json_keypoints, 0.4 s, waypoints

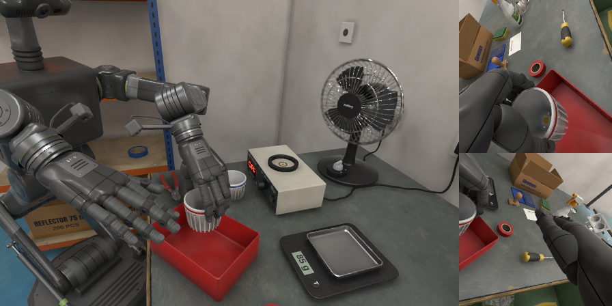R 594 -186 214, 20 5 -98, 96 19 21, 28, tips 55 104 74, 26 140 101, 4 153 102, -17 142 102, -40 122 85. L 619 -19 153, 1 0 -100, -92 40 -1, 72, tips 14 -5 124, 22 -91 126, 4 -94 125, -13 -90 122, -28 -89 109. Camera 889 -369 512, -44 77 -47, 87 50 1
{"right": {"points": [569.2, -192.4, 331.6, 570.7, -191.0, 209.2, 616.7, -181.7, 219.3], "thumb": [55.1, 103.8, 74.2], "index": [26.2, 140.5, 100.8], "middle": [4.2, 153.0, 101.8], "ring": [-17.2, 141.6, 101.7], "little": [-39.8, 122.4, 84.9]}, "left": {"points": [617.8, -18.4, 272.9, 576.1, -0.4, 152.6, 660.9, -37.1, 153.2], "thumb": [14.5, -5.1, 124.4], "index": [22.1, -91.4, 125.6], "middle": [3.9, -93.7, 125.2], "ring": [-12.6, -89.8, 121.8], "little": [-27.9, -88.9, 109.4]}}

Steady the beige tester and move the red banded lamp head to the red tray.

{"right": {"points": [568.8, -194.6, 331.7, 569.9, -193.6, 209.3, 616.1, -184.3, 219.2], "thumb": [55.2, 103.7, 74.2], "index": [26.7, 143.2, 97.1], "middle": [4.2, 152.6, 102.5], "ring": [-17.8, 144.1, 97.9], "little": [-39.9, 122.1, 85.3]}, "left": {"points": [616.6, -28.1, 268.9, 581.8, -13.2, 148.6, 652.9, -43.9, 149.2], "thumb": [19.5, -62.1, 107.5], "index": [18.8, -58.4, 121.7], "middle": [4.2, -74.0, 123.2], "ring": [-10.4, -79.2, 121.4], "little": [-27.9, -88.8, 109.5]}}
